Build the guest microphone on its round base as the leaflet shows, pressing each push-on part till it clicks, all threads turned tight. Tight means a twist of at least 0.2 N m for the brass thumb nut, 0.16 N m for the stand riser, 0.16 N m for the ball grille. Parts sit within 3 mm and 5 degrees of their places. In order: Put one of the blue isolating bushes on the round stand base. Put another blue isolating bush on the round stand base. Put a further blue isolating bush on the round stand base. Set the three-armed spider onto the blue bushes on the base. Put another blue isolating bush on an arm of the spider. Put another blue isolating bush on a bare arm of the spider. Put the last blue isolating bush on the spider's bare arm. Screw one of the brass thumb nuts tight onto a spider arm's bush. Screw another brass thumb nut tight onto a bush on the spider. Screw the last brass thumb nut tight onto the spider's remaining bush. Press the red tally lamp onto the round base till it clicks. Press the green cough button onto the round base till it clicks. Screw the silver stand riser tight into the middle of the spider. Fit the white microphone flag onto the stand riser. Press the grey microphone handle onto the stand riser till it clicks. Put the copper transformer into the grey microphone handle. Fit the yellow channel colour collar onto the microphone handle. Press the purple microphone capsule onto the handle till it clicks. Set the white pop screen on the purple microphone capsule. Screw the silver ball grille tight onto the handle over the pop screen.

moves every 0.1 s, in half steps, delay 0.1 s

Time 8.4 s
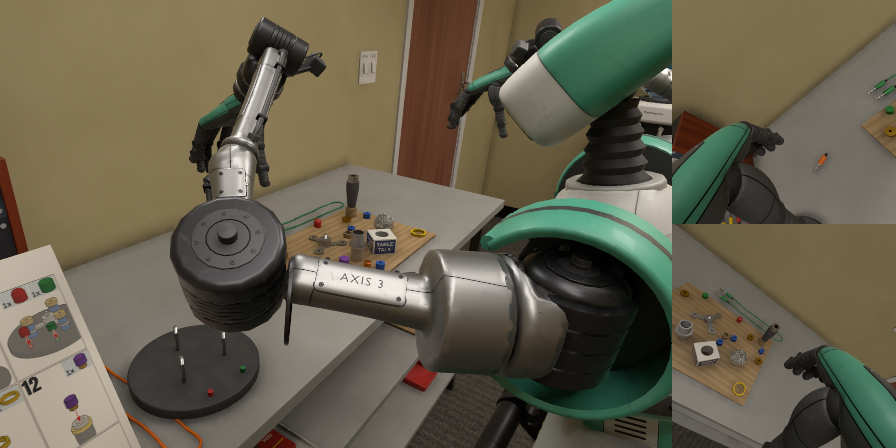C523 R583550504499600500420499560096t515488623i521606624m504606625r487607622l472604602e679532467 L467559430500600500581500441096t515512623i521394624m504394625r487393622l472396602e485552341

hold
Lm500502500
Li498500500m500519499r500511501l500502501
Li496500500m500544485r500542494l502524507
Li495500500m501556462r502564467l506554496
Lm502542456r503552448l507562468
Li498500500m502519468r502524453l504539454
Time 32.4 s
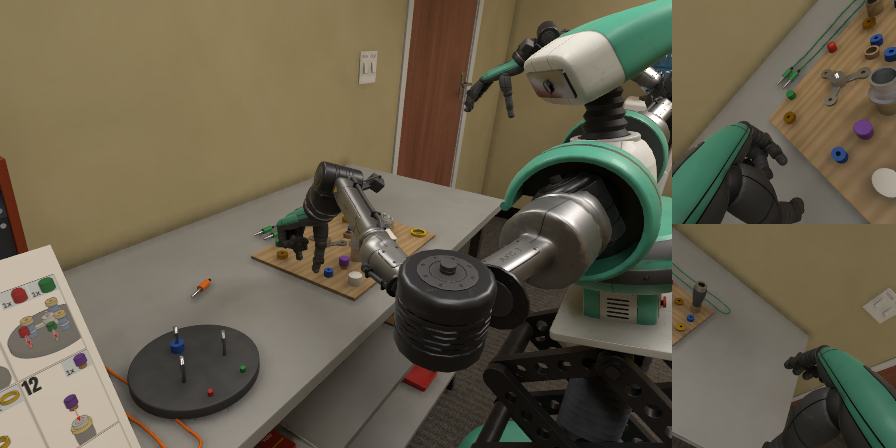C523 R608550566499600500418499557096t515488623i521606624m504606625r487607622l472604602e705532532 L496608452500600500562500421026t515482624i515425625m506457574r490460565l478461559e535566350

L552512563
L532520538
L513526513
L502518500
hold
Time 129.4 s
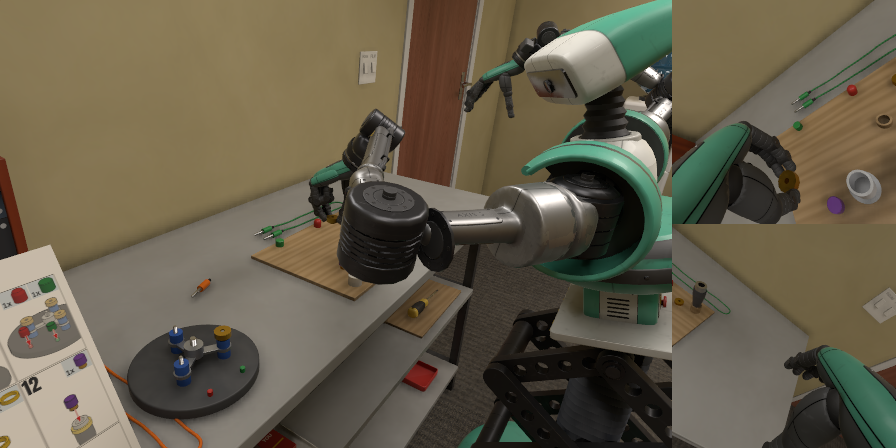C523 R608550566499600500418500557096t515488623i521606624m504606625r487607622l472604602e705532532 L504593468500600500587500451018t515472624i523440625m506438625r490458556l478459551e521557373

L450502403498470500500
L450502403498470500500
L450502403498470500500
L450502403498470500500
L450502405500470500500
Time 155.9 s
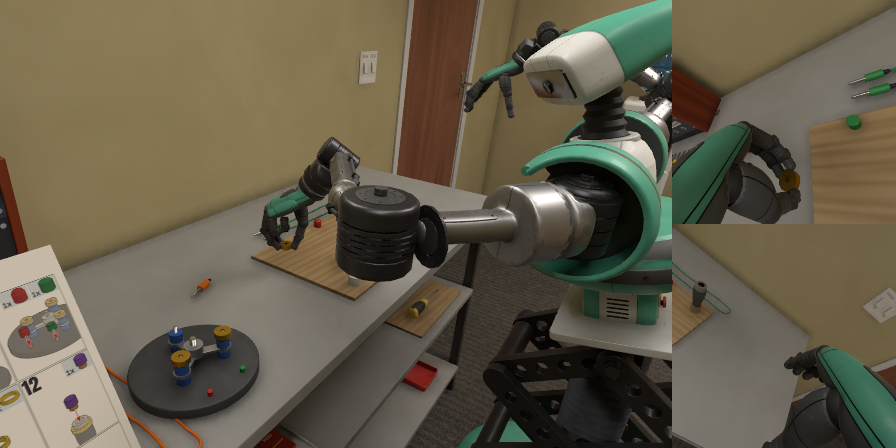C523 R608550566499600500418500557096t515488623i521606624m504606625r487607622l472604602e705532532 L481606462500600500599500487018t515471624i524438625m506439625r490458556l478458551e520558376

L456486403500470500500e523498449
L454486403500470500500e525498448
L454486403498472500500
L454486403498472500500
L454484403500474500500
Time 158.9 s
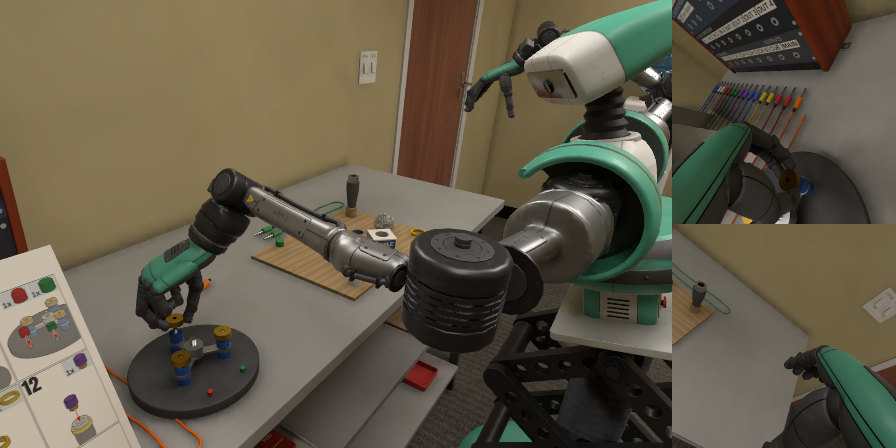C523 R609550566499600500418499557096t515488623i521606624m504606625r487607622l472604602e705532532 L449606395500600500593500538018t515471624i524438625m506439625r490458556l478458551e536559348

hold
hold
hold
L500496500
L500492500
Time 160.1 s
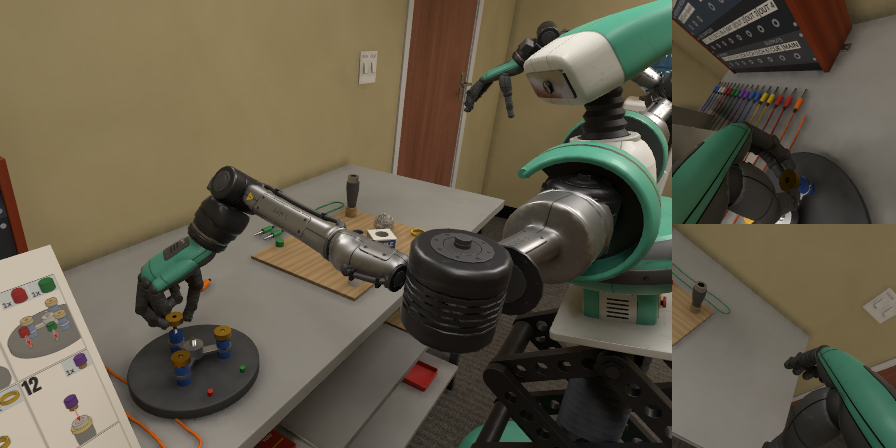C523 R608550566499600500418500557096t515488623i521606624m504606625r487607622l472604602e705532532 L449605394500600500593500538018t515472624i524438625m506439625r490457556l478458551e537559348

L498502498
L500502500
L502502500
L502502500
L502502502
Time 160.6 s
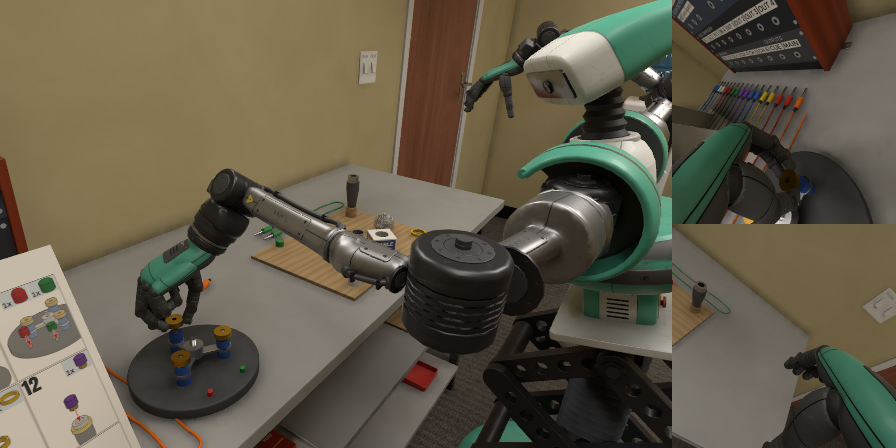C523 R608550566499600500418500557096t515488623i521606624m504606625r487607622l472604602e705532532 L449606394500600500593500538018t515472624i524438625m506439625r490457556l478458551e537559348

hold
L498500502
L498502500
hold
L500502498
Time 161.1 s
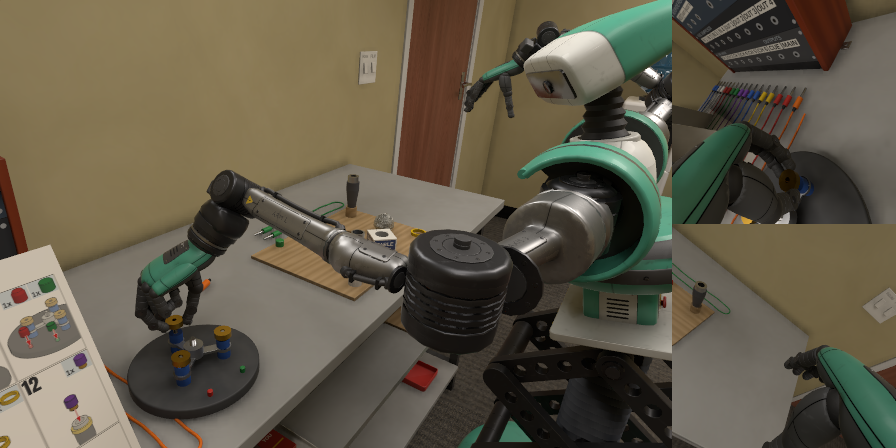C523 R608550566499600500418500557096t515488623i521606624m504606625r487607622l472604602e705532532 L448606394500600500593500538018t515472624i524438625m506439625r490457556l478458551e537559348

L502504498
L502508500
L502510500
L500508500
hold
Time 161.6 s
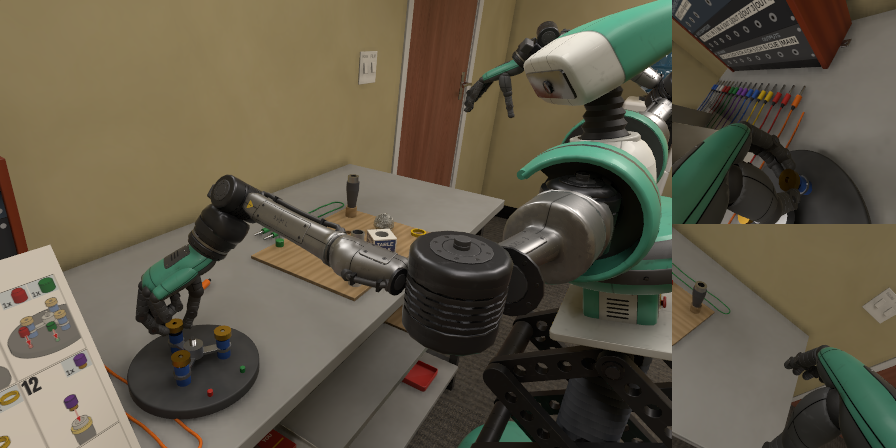C523 R608550566499600500418500557096t515488623i521606624m504606625r487607622l472604602e705532532 L448608394500600500593500538018t515471624i524438625m506439625r490457556l478458551e537560348

L500498500
Lt502489497
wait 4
L502502500t501494499i500503499m500504499
Lt500499500i500501500m500501500
Lt500501500i500499500m500499500
L498500498t500502500i500498500m500498500
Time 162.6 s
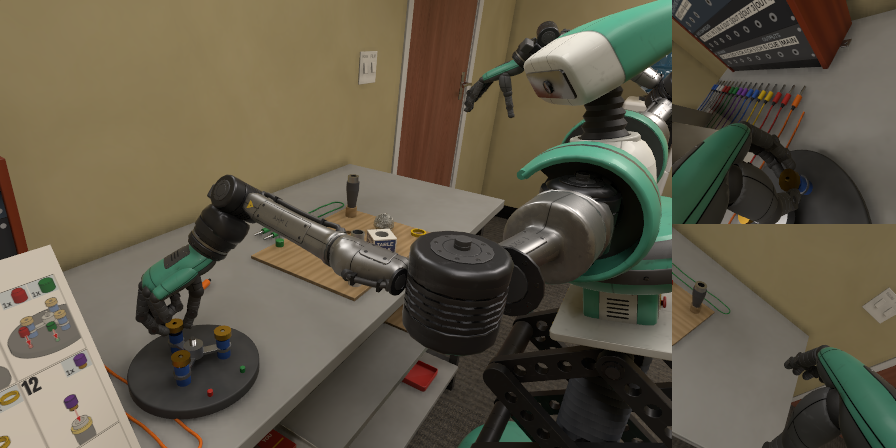C523 R608550566499600500418499557096t515488623i521606624m504606625r487607622l472604602e705532532 L449608394500600500593500538020t515472625i524437625m506438626r490457556l478458551e537560347

L489504483t500502500i500498500m500498500
L478506467t500503500i500497500m500497500
L470504466t500503500i500496500m500493500r500502502l500501501
L464502476t500497499i500496500r501503504l501502505
L464502498t501493499m500496500r500502506l500502504
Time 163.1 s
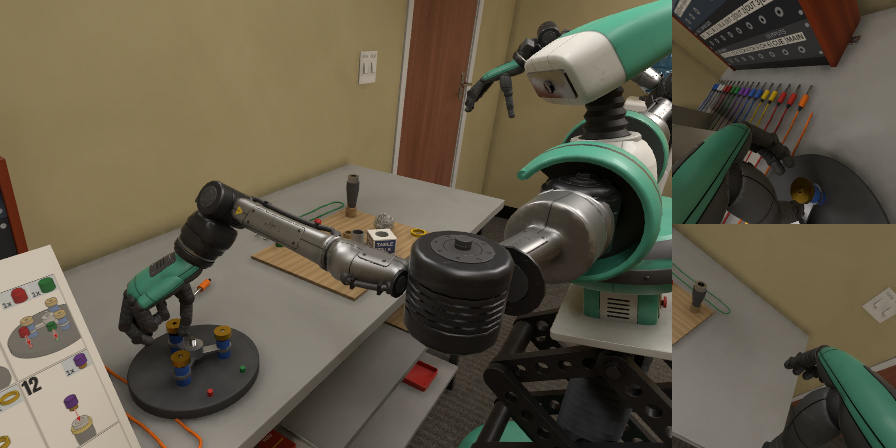C523 R609550566499600500418499557096t515488623i521606624m504606625r487607622l472604602e705532532 L445609389500600500593500538036t513484625i524433625m506433626r490458557l478459551e537560348

L465500518t504491499l501502504
L478498535t506491499r500500503l500501504
L493500547t510494499r500500502l501501504
L516502541t509501500r500500502l500500503
L534502526t507506502r500500502
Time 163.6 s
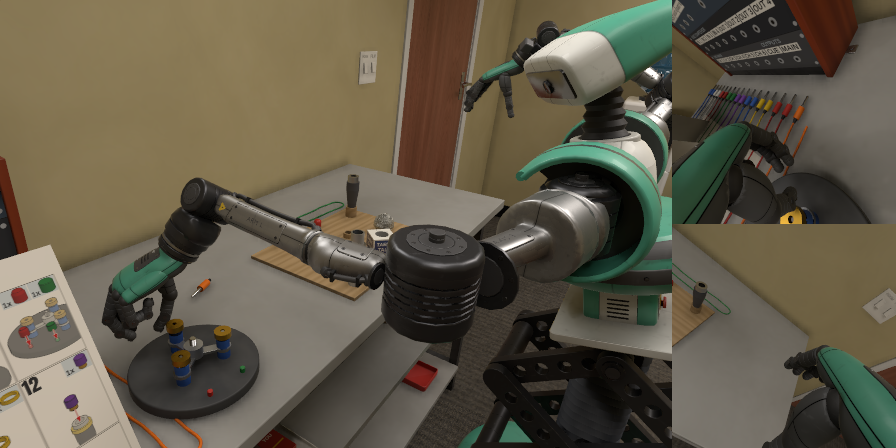C523 R608550566499600500418499557096t515488623i521606624m504606625r487607622l472604602e705532532 L439609394500600500593500537023t515469622i524431625m506430626r490460563l479461558e532560353

L538498498t502506502r500500502
L531498478500500500500t499505501r500500502
L516500467t497504501
L500500464t493503500
L484500467t491499500
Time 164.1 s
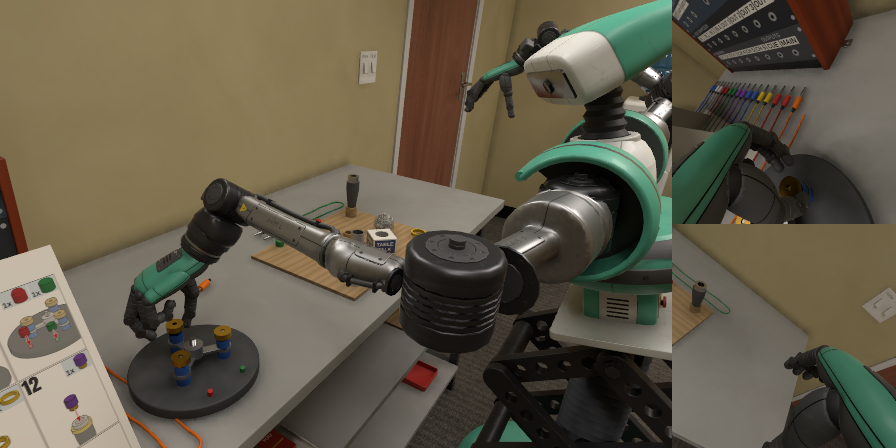C523 R609550566499600500418500557096t515488623i521606624m504606625r487607622l472604602e705532532 L446609393500600500593500537036t522482625i524431625m506430626r490460566l478461559e536560348

L470502474t491493499
L464502494t494488499
L465502514t499487499
L476500534t503489499
L493500545t507492500
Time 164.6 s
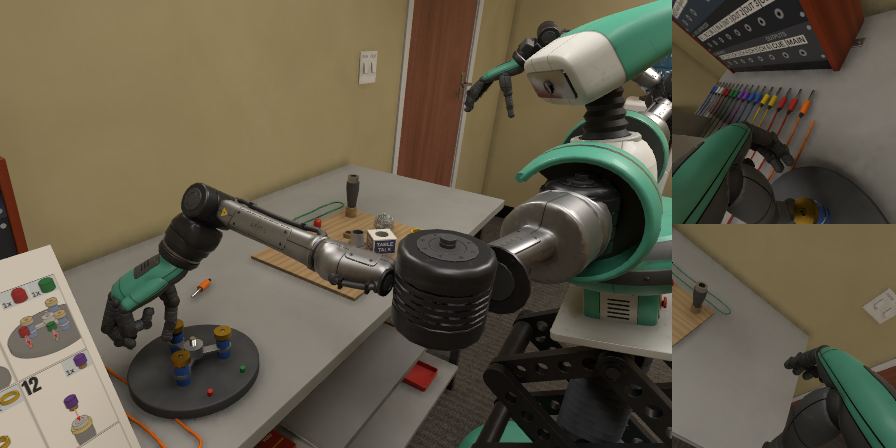C523 R608550566499600500418499557096t515488623i521606624m504606625r487607622l472604602e705532532 L440609389500600500593500538031t506476624i524431625m506430626r490460566l478461559e534560350

L514500541t509498500
L534500526t509505502
L540502502t506510502
L535502480t502513503
L518502467t498513502
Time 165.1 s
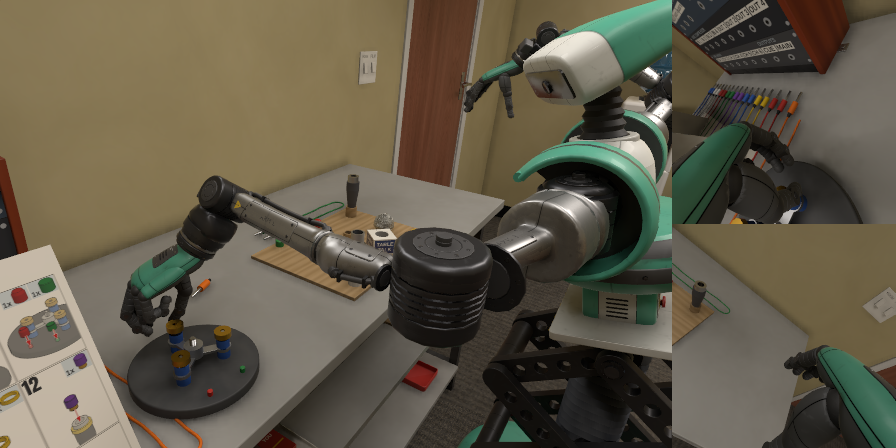C523 R608550566499600500418500557096t515488623i521606624m504606625r487607622l472604602e705532532 L445609396500600500593500537023t521469623i524431625m506430626r490460566l478461559e534561351

L501502460t493511501
L484502465t491505500
L470502474t490498499
L464500494t493491499
L465500514t497487499
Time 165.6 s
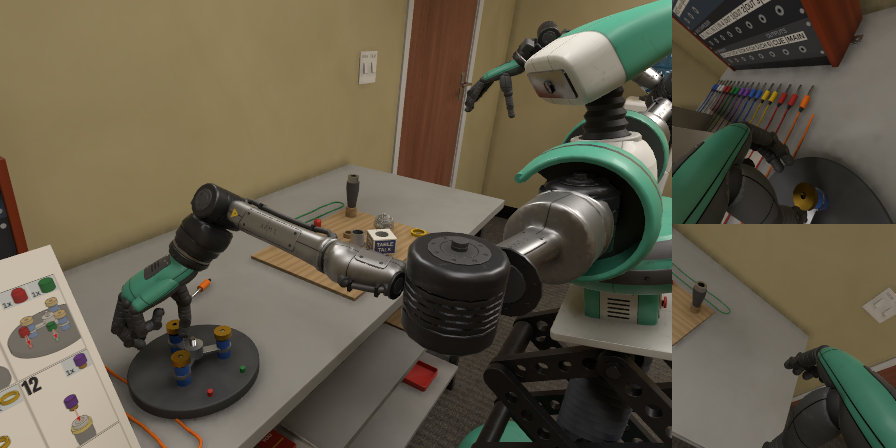C523 R609550566499600500418499557096t515488623i521606624m504606625r487607622l472604602e705532532 L443609388500600500593500538043t512489625i524431625m506430626r490460566l478461559e536560348

L476500534t502486499
L491500545t508488500e483496521
L515500543t513493501
L532500532t513502502
L540504506t510510503
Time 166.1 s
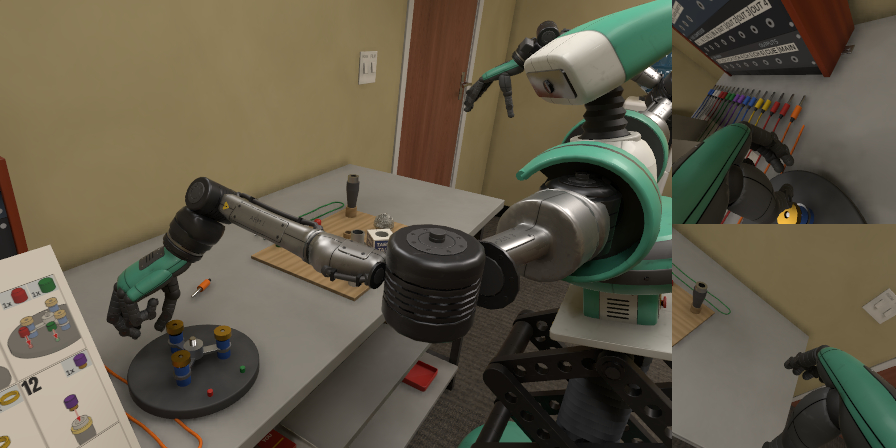C523 R608550566499600500418500557096t515488623i521606624m504606625r487607622l472604602e705532532 L441609395500600500593500537017t513463621i524431625m506430626r490460566l478461559e532560353

L535504484t504513503
L521502481t499513502
L507500488t495511502
Lt493507501
Lt493503500
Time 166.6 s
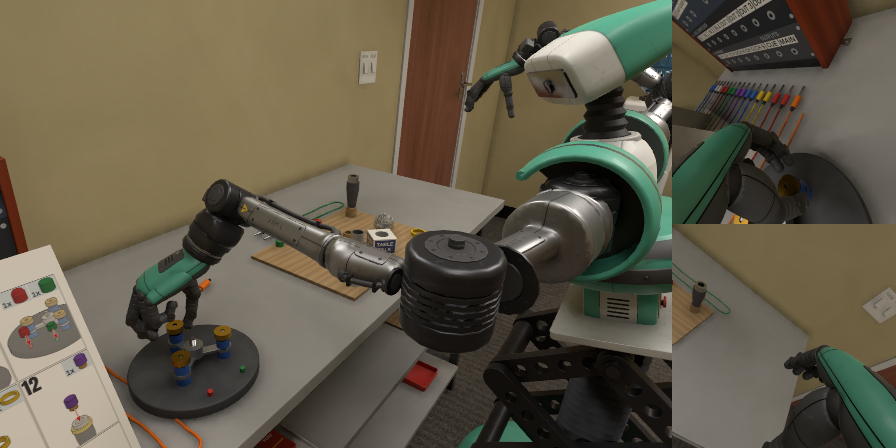C523 R609550566499600500418499557096t515488623i521606624m504606625r487607622l472604602e705532532 L447610393500600500593500538035t520480625i524431625m506430626r490460566l478461559e536560349

Lt494500500
Lt496497499
Lt499495499
L500498502t500495499
Lt500495499
L498498500t500494499
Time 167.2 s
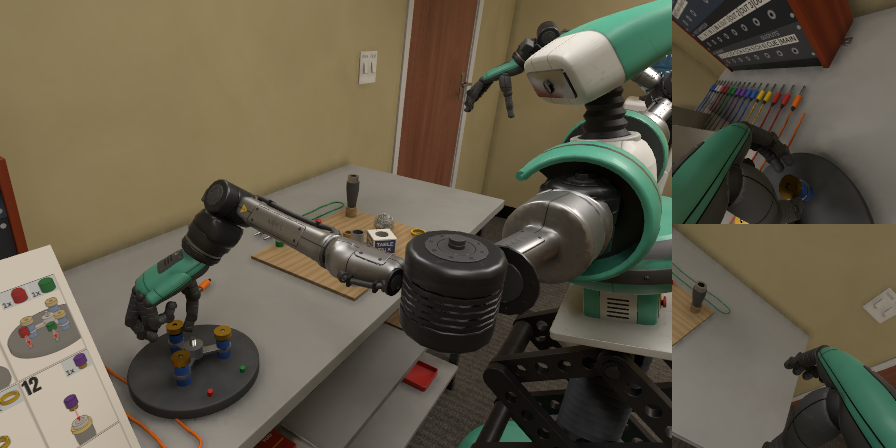C523 R608550566499600500418499557096t515488623i521606624m504606625r487607622l472604602e705532532 L446610393500600500593500538035t514481625i524431625m506430626r490460566l478461559e536560348

Lt501494499
Lt501493499
L498498492
L495498478t502492499
L486498469
L474498470t500489499
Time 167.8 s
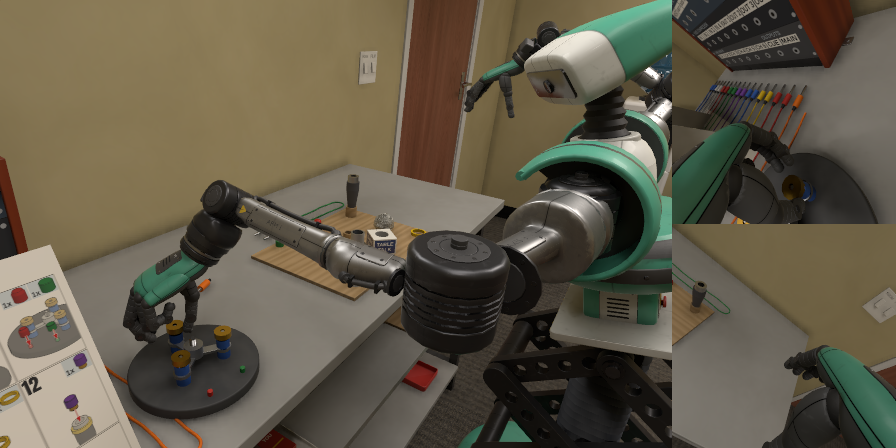C523 R609550566499600500418499557096t515488623i521606624m504606625r487607622l472604602e705532532 L446609392500600500593500537037t516483625i524431625m506430626r490460566l478461559e536560348

L465500486t500486498
L462500506t503485498
L472502528t505490499
L486502541t506496500
L508500536t502503501
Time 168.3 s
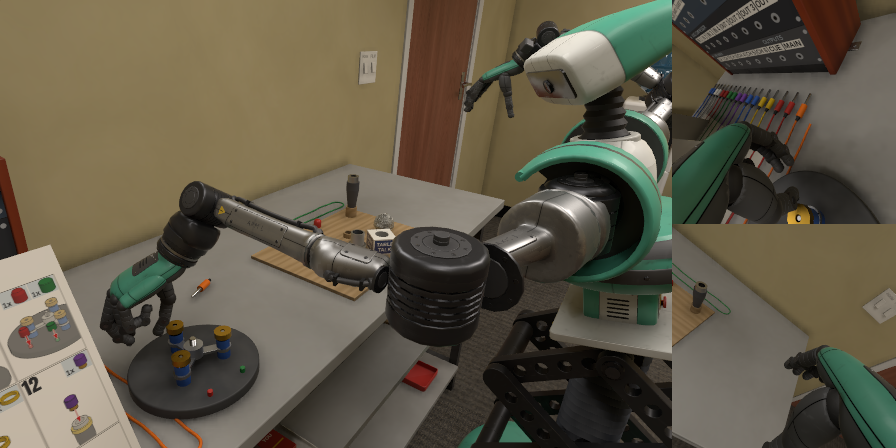C523 R608550566499600500418500557096t515488623i521606624m504606625r487607622l472604602e705532532 L439609392500600500593500537023t515469623i524431625m506430626r490460566l478461559e533560352

L528498524t500506501
L536500506t498506501
L533500486t499505501
L524502472t497505501
L510500461t494505500
